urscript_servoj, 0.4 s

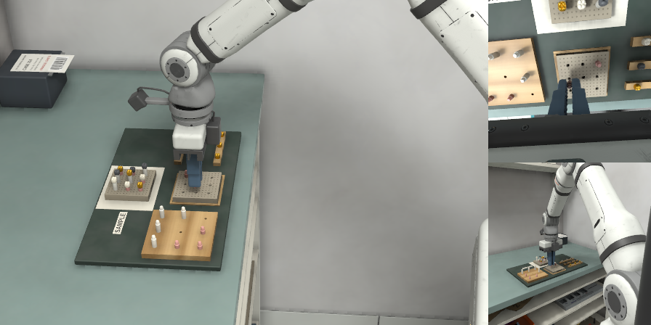R joints 8 39 94 0 47 -19, 635 -75 55, 1 0 -100, 19 -98 0, 7. Torso joints 500. Base. Camera 271 876 815, 23 -78 -58, -96 -27 -2
servoj([0.1319, 0.6744, 1.6345, 0.0067, 0.8243, -0.3296])
rq_move(240)
set_torso([0.500])
set_base([0.000, 0.000, 0.0000])

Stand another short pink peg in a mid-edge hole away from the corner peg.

servoj([0.1309, 0.6796, 1.6385, 0.0044, 0.8143, -0.3265])
rq_move(246)
